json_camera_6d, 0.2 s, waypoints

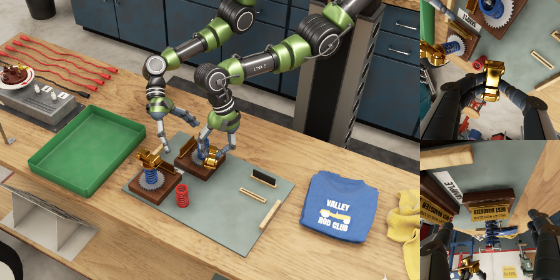R -95 -15 1619, 57 79 24, 57 -59 58, 126, tips 0 -75 145, 12 74 147, -12 74 146. L 5 35 1422, -30 79 54, 95 27 13, 17, tips 0 20 145, 12 -13 147, -12 -13 146. Base. Camera 1232, -1 -71 -71
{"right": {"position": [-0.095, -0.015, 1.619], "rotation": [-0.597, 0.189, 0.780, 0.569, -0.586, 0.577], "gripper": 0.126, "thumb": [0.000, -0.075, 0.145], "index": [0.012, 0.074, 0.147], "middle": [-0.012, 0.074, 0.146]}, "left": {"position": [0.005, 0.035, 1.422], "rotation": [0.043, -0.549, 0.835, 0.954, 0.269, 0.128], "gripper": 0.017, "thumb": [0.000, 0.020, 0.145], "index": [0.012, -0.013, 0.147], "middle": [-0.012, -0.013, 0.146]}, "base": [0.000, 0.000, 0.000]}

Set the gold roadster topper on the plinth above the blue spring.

{"right": {"position": [-0.095, -0.015, 1.620], "rotation": [-0.600, 0.182, 0.779, 0.569, -0.587, 0.576], "gripper": 0.126, "thumb": [0.000, -0.075, 0.145], "index": [0.012, 0.073, 0.147], "middle": [-0.012, 0.073, 0.147]}, "left": {"position": [0.001, 0.030, 1.430], "rotation": [0.261, -0.494, 0.830, 0.930, 0.360, -0.078], "gripper": 0.002, "thumb": [0.000, 0.006, 0.140], "index": [0.012, 0.000, 0.141], "middle": [-0.012, -0.002, 0.143]}, "base": [0.000, 0.000, 0.000]}
